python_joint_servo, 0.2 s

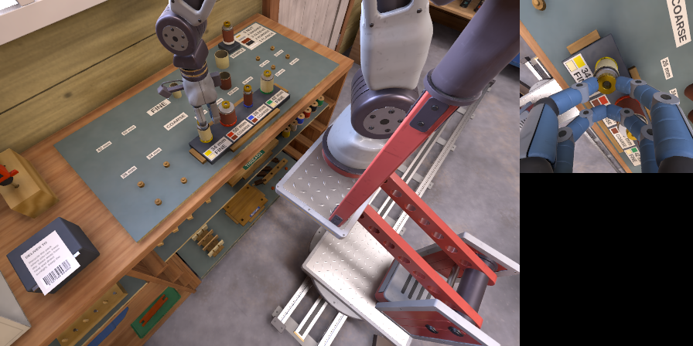R joints -29 17 129 -1 34 57, 640 197 934, 0 -1 -100, 89 -46 0, 16, tips 19 -15 146, 18 17 146, -18 5 142, -18 -5 142. Torso joints 402. Base. Camera 237 460 1444, 31 -38 -87, -77 -64 1
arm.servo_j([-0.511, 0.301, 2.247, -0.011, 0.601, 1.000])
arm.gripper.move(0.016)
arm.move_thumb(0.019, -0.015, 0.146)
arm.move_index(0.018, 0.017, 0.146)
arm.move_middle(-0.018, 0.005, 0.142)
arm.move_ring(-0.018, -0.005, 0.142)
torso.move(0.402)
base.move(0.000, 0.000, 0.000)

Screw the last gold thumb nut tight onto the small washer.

arm.servo_j([-0.511, 0.296, 2.252, 0.004, 0.597, 1.145])
arm.gripper.move(0.001)
arm.move_thumb(0.018, 0.012, 0.131)
arm.move_index(0.018, -0.022, 0.124)
arm.move_middle(-0.018, -0.022, 0.126)
arm.move_ring(-0.018, 0.021, 0.126)
